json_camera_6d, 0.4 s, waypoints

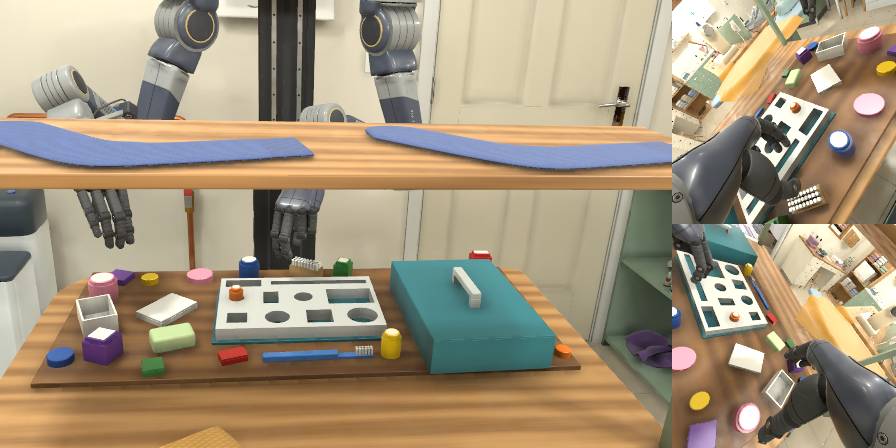R -369 5 1046, -4 93 35, 67 29 -69, 96, tips 15 -12 123, 21 106 124, 4 106 125, -13 107 122, -28 104 102. L -82 38 1164, -4 94 34, 31 -32 90, 46, tips 15 -16 124, 24 -77 126, 6 -78 126, -10 -40 66, -21 -39 59. Base. Camera 541, 4 -93 -35
{"right": {"position": [-0.369, 0.005, 1.046], "rotation": [0.744, -0.210, 0.634, 0.667, 0.289, -0.687], "gripper": 0.096, "thumb": [0.015, -0.012, 0.123], "index": [0.021, 0.106, 0.124], "middle": [0.004, 0.106, 0.125], "ring": [-0.013, 0.107, 0.122], "little": [-0.028, 0.104, 0.102]}, "left": {"position": [-0.082, 0.038, 1.164], "rotation": [-0.949, -0.147, 0.278, 0.311, -0.315, 0.897], "gripper": 0.046, "thumb": [0.015, -0.016, 0.124], "index": [0.024, -0.077, 0.126], "middle": [0.006, -0.078, 0.126], "ring": [-0.010, -0.040, 0.066], "little": [-0.021, -0.039, 0.059]}, "base": [0.000, 0.000, 0.000]}

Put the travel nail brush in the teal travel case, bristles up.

{"right": {"position": [-0.370, 0.005, 1.046], "rotation": [0.744, -0.210, 0.634, 0.667, 0.289, -0.687], "gripper": 0.096, "thumb": [0.015, -0.012, 0.123], "index": [0.021, 0.106, 0.124], "middle": [0.004, 0.106, 0.125], "ring": [-0.013, 0.107, 0.122], "little": [-0.028, 0.104, 0.102]}, "left": {"position": [-0.059, 0.039, 1.198], "rotation": [-0.923, -0.171, 0.346, 0.384, -0.311, 0.869], "gripper": 0.046, "thumb": [0.015, -0.016, 0.124], "index": [0.024, -0.078, 0.126], "middle": [0.006, -0.078, 0.126], "ring": [-0.010, -0.040, 0.065], "little": [-0.021, -0.040, 0.059]}, "base": [0.000, 0.000, 0.000]}
